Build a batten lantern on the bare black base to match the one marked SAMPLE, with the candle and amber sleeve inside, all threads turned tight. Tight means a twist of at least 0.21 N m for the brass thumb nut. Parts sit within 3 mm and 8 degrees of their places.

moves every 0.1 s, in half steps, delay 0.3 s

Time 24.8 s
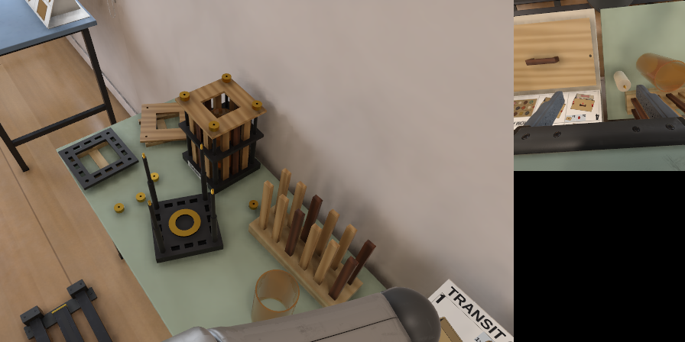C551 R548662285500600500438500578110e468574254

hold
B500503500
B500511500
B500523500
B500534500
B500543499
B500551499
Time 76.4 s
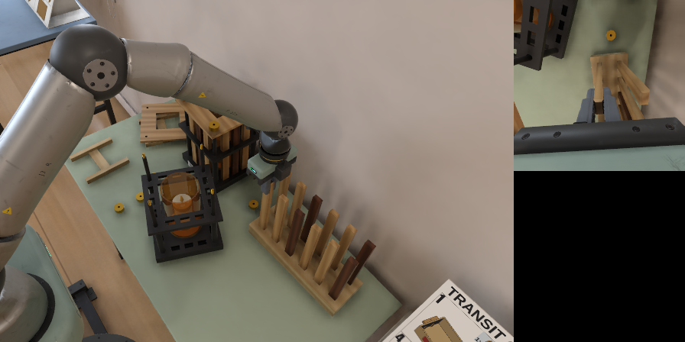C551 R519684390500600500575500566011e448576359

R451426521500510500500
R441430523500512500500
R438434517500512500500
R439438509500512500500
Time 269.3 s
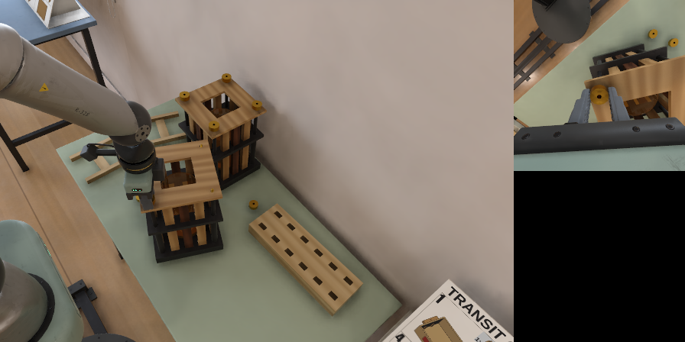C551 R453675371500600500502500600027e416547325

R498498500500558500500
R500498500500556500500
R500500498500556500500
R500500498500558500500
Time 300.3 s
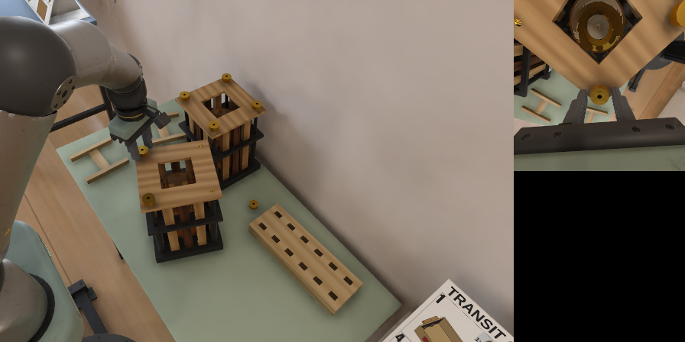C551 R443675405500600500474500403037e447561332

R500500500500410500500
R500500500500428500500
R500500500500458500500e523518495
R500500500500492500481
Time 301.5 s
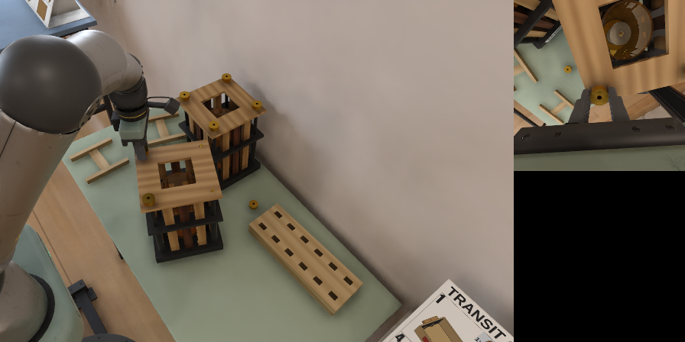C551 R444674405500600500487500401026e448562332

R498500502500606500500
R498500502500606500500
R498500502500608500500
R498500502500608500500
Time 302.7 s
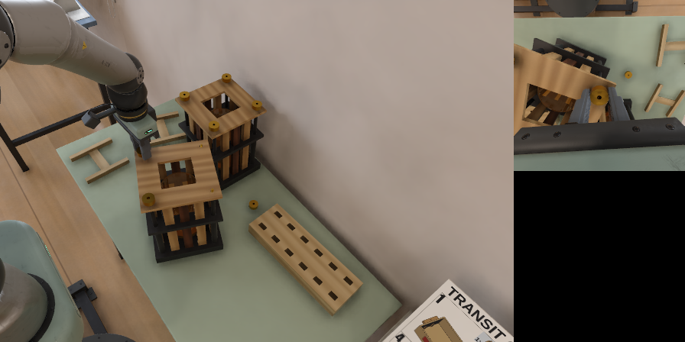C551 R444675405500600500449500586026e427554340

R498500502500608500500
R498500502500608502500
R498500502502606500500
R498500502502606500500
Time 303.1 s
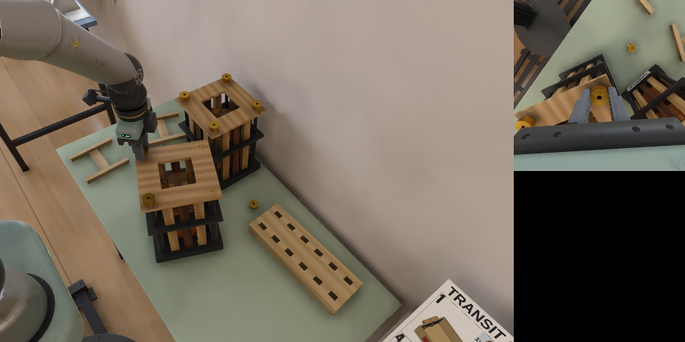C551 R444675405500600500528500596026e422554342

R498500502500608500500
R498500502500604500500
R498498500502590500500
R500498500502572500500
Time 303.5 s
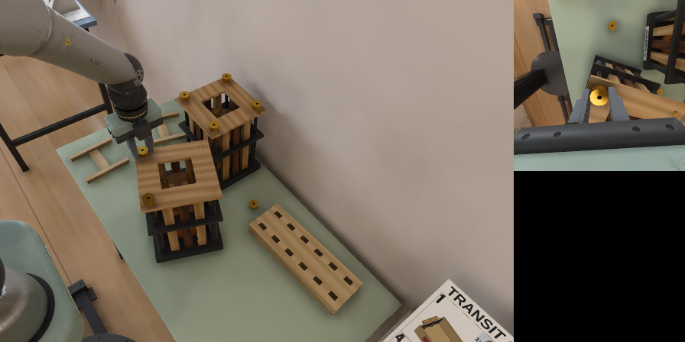C551 R444675405500600500590500544026e418554344

R498498498500542500490
R498498498500514500500
hold
hold
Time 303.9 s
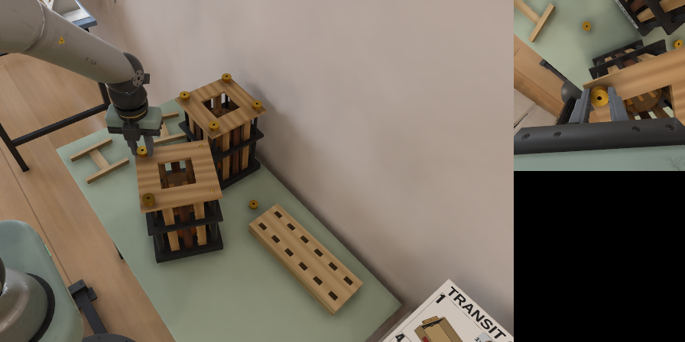C551 R444675405500600500600500492025e415554346

hold
hold
R500500500500500500500
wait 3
R498500500500468500511
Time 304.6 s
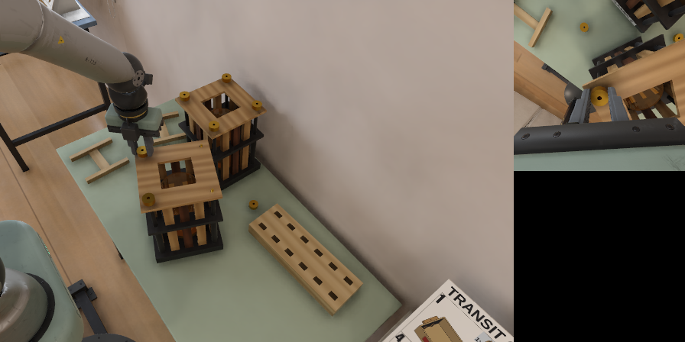C551 R444675405500600500600500491025e415554346

R498498498500434500500
R500498498500414500500
R500500500500400500500
R500502500500394500500
R500500500500394500500
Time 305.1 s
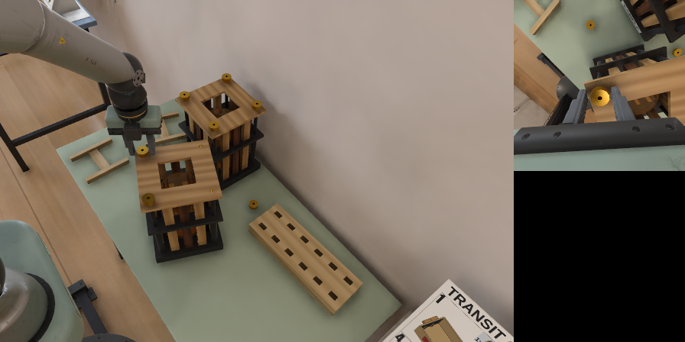C551 R443674405500600500597500524036e417553345

R500500500500394500500
R500500500500394500500
R500500500500394500500
R500500500500392500500
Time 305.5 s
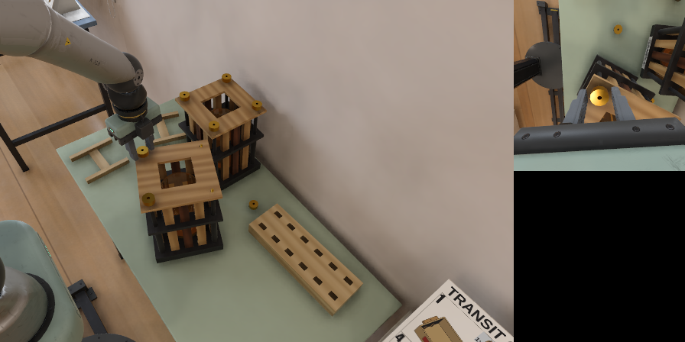C551 R443674405500600500550500587036e420554343

R500500500500392500500e527504490
R500500500500394500500
R502500500500394500500
R500500500500394498500
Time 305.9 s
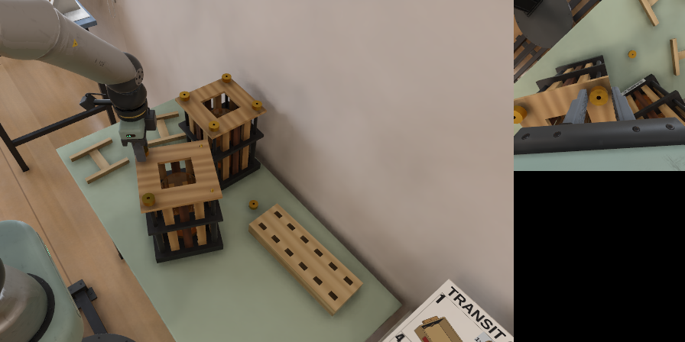C551 R443675405500600500470500595036e425554341

R500500500500394498500
R500500500500394500500
R500500500500394500500
R500500500500394500500e534510487
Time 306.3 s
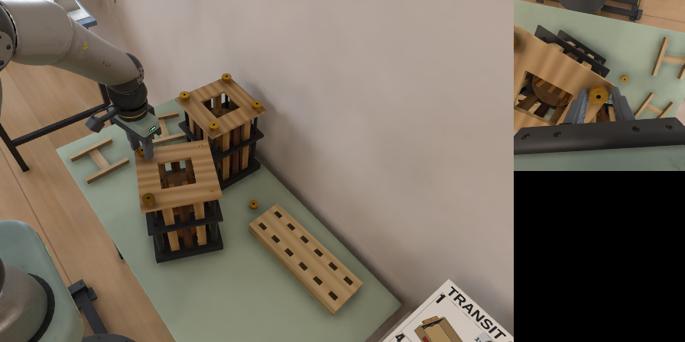C551 R443674405500600501410500543036e430555339

R500502500498394500500
R502500500500394500500
R498500500500394500500
R498500498500394498500
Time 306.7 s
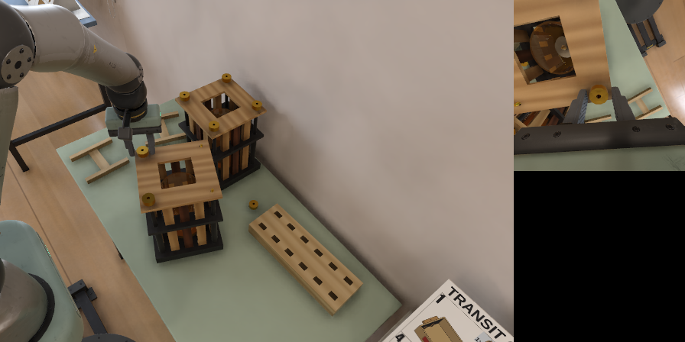C551 R443674405500600500407500463036e437557336

R500500500500394500500
R500500500500394500500
R502500500500392500500e548526485
R500502500500396500500
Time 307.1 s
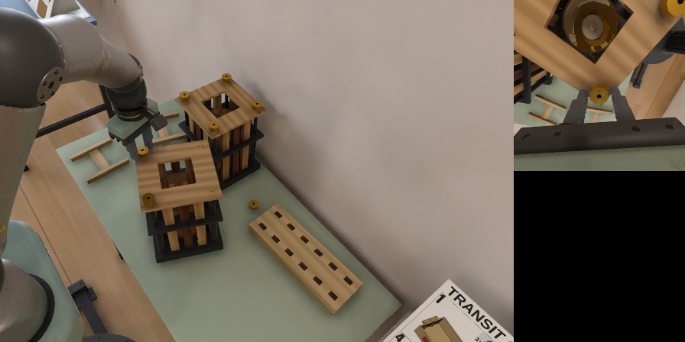C551 R443674405500600500464500407036e444560333

R500502500500410500500
R500500500500428500500
R500500500500458500500
R500500500500492500482
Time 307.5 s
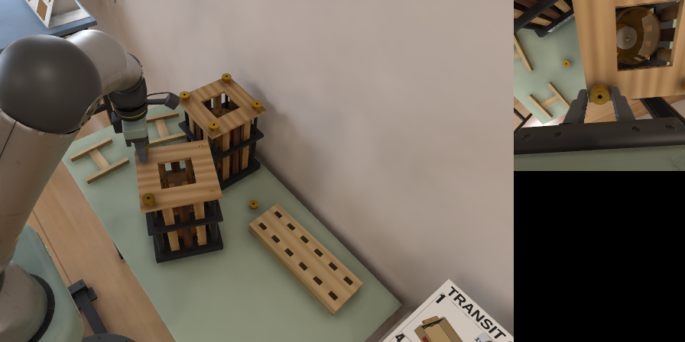C551 R444675405500600500542500409036e454565330

R498500500500530500500
R498500502500560500500
R498500502500584500500
R498500502500600500500
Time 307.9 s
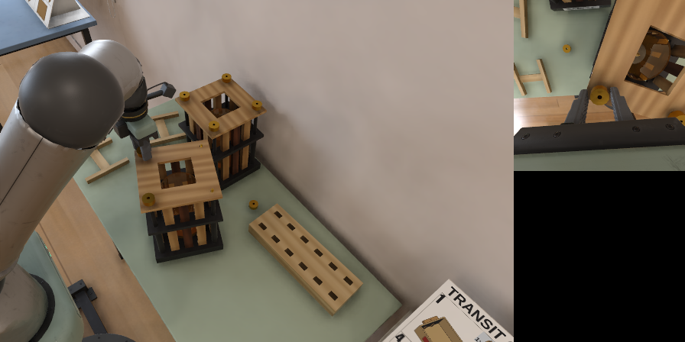C551 R444675405500600500561500420025e455566330

R498500502500608500490e459478512
R498500502500610500500
R498500502500608500500
R498500502500608500500
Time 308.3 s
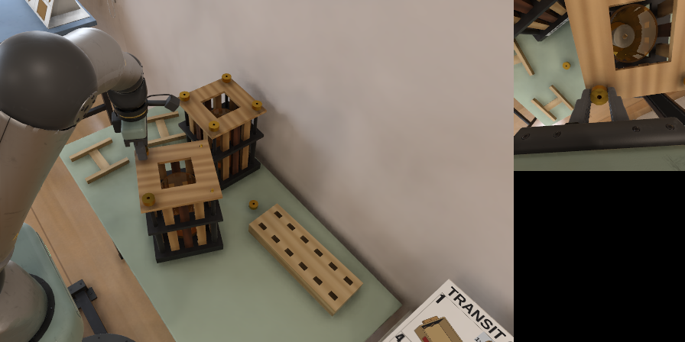C551 R444675405500600500498500400025e447561333

R498500502500608500500
R498500502500608500500
R498500502500606500500
R498500502500608500500
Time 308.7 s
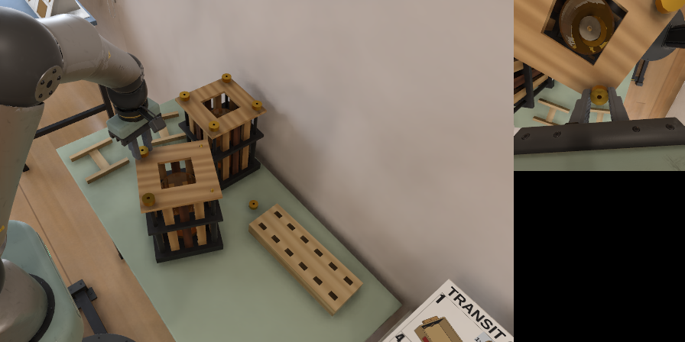C551 R444675405500600500425500434025e438557336

R498500502500608500500
R498500500500606500500
R498500500500606500500e479494507
R498500500500608500500
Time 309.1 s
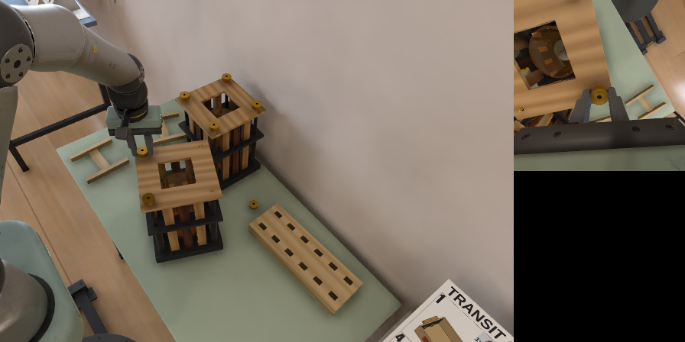C551 R444675405500600500401500510025e431555339

R498500502500608500500
R498498502500608500500
R498498502500606500500
R498498502500608500500
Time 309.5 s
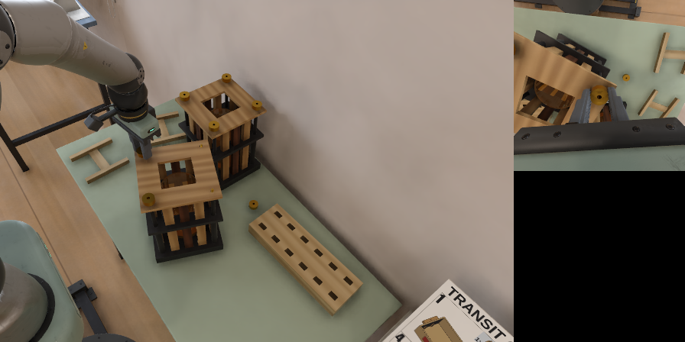C551 R444675405500600500440500580025e426554341

R498498502500608500500
R498498502500606500500
R498498502500606500500
R498498502500608500500
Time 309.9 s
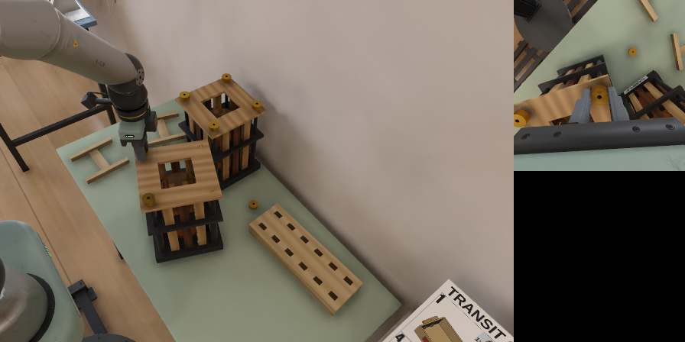C551 R444675405500600500518500598025e421554343

R498498502500608500500e486498504
R498498502500604500500
R498498502500592500500
R498498502500574500500
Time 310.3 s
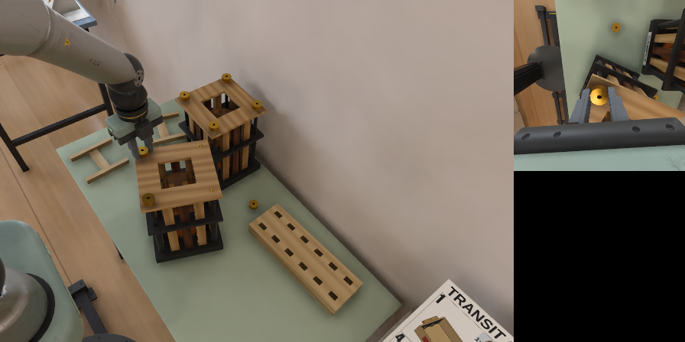C551 R444675405500600500584500554025e417554345

R498498502500542500500
hold
hold
R500500500500500500500
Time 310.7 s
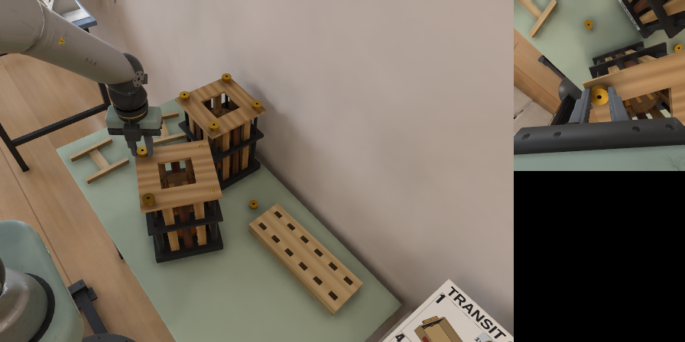C551 R444675405500600500600500494025e415554346

hold
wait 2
R498500502500468500511
R498498502500436500500
R500498500500414500500
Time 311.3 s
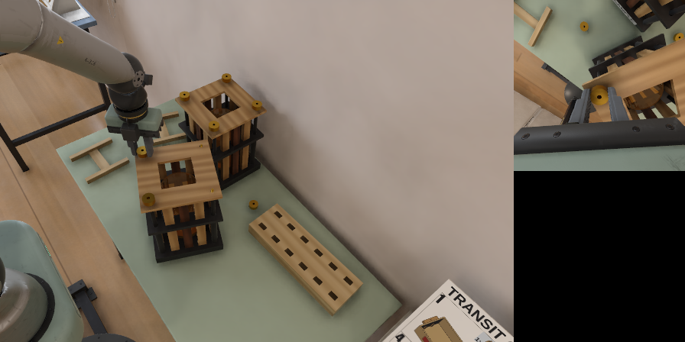C551 R444675405500600500600500491025e415554346

R500500500500400500500
R500500500500394500500
R500500500500392500500
R500500500500394500500
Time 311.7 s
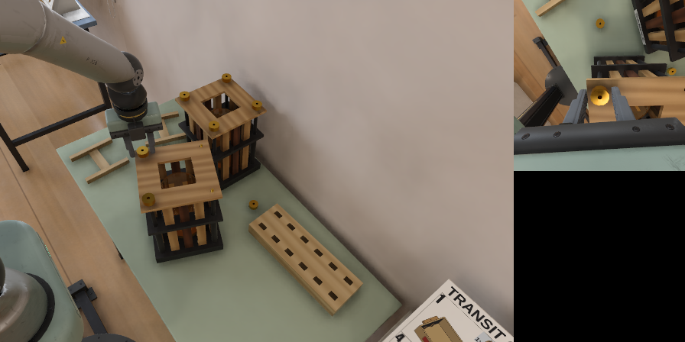C551 R443675405500600500586500551036e417553345

R500500500500394500500
R500500500500394500500
R500500500500394500500
R500500500500392500500
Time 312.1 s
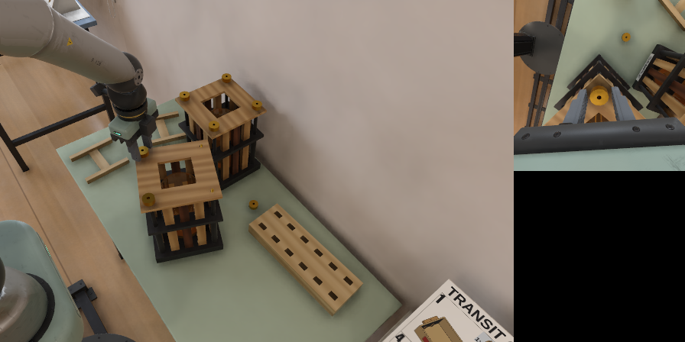C551 R443674405500600500521500598036e421554343

R500500500500392500500e527504488
R500500500500394500500
R500500500500394500500
R500500500500394500500
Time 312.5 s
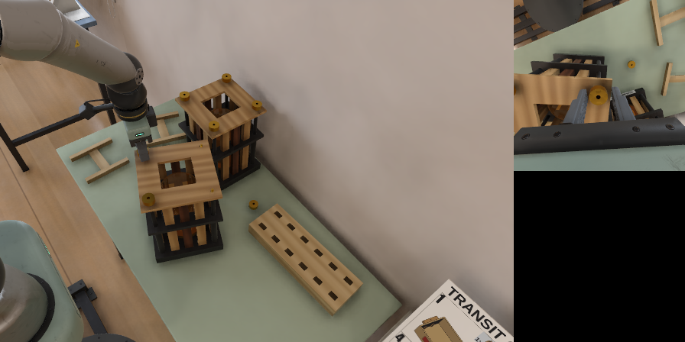C551 R443674405500600501442500581036e426554341

R500500500500394498500
R500500500500394498500
R500502500498394500500
R500502500498394500500e539512488
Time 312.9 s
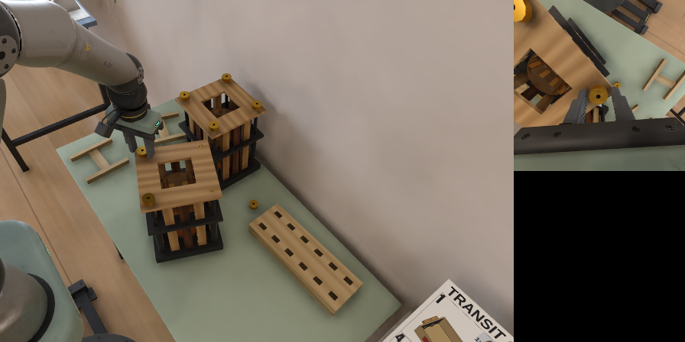C551 R443674405500600501401500513036e431555338

R500500500500394500500
R500500498500394500500
R500500500500394500500
R500500500500394500500
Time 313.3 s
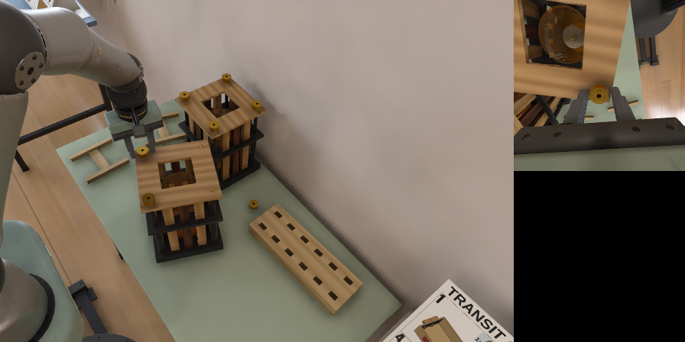C551 R443675405500600500423500436036e438558336

R500500500500394500500
R500500500500394500500
R500500500500396500500
R500500500500408500500e544526485
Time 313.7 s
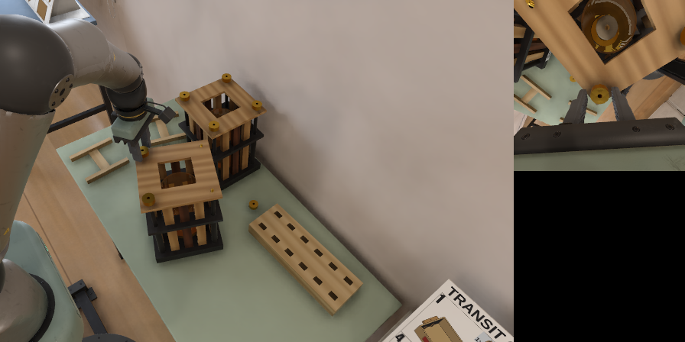C551 R443674405500600500494500400036e446561333

R500500500500428500500
R502502500500460500500
R500500500500492500482
R498500500500528500500
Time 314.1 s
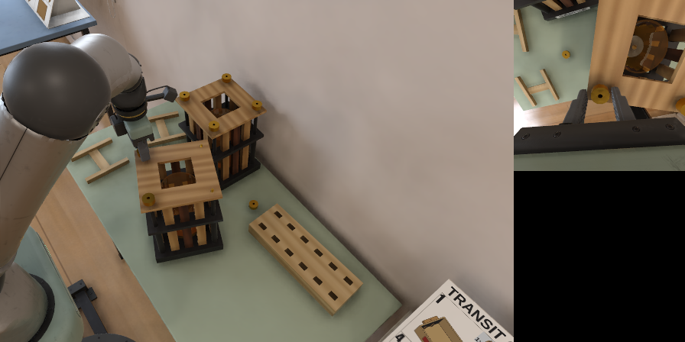C551 R443674405500600500560500420036e455566330

R500500500500558500500
R498500502500582500500
R498500502500598500500
R498500502500602500500
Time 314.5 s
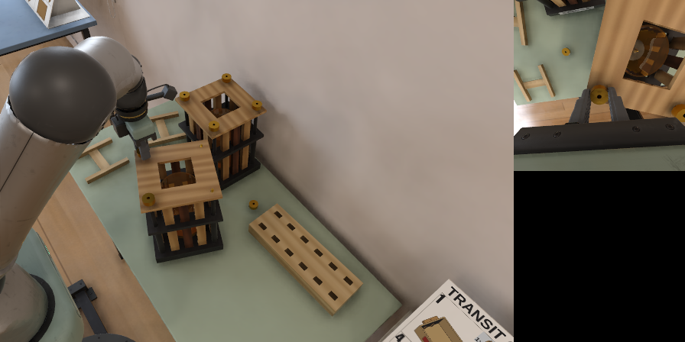C551 R444674405500600500546500411025e453565331

R498500502500604500490
R498500502500604500500
R498500502500604500500
R498500502500604500500
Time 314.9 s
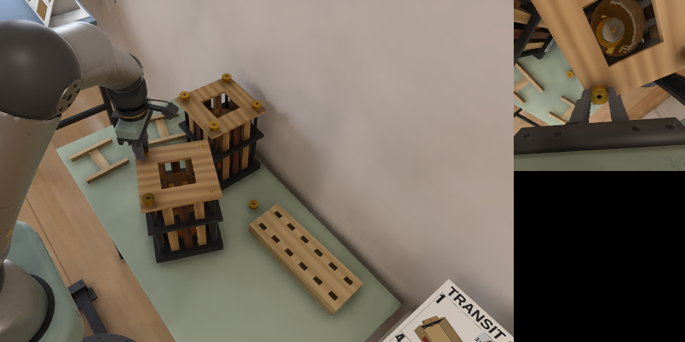C551 R444675405500600500471500404025e443560334

R498500502500604500500e471490510
R498500502502604500500
R498500502502602500500
R498500502500588500500
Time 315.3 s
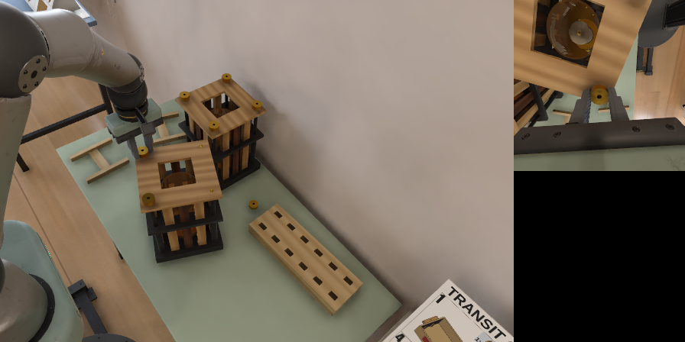C551 R444675405500600500411500454025e436557337

R498500502500570500500
R498500502500540500500
hold
R498500502500502500500
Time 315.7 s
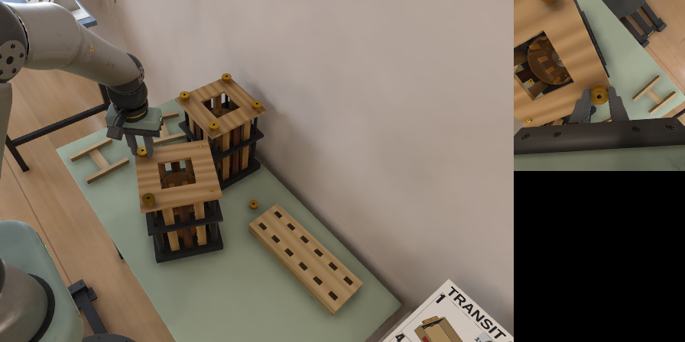C551 R444675405500600500402500519025e431555339

hold
R498500502500504500500
R498500502500524500500
R498500502500546500500
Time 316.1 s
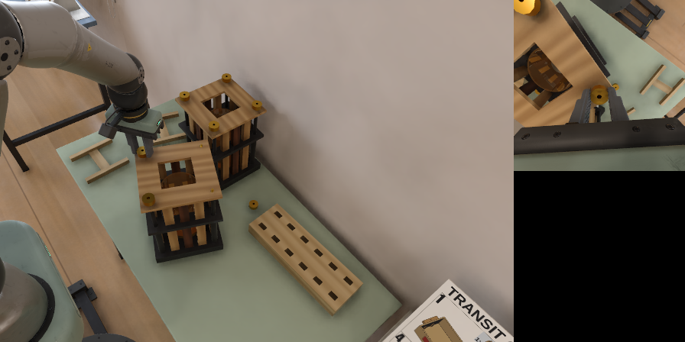C551 R444675405500600500403500525025e430555339

R498500502500556500500
R498500502500558500500
R498500502500558500500
R498500502500558500500
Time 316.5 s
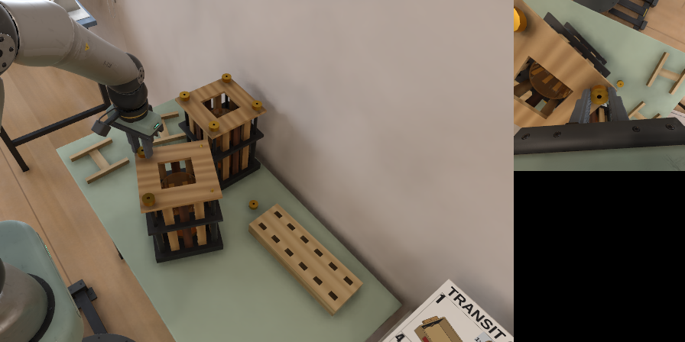C551 R444675405500600500415500553025e428555340

R498500502500558500500
R498500502500558500500
R498500502500558500500
R498500502500558500500
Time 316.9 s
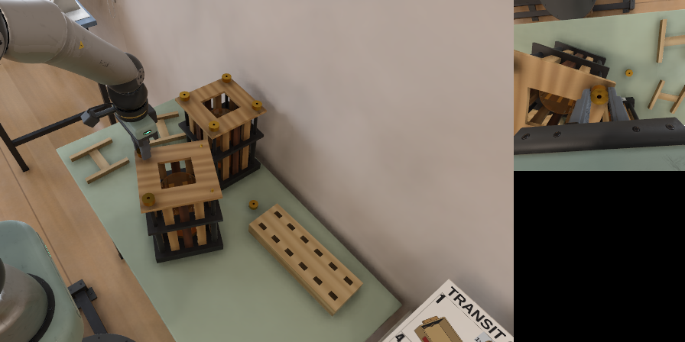C551 R444675405500600500446500584025e425554341

R498500502500558500500
R498500502500558500500
R500500500500488500500
hold
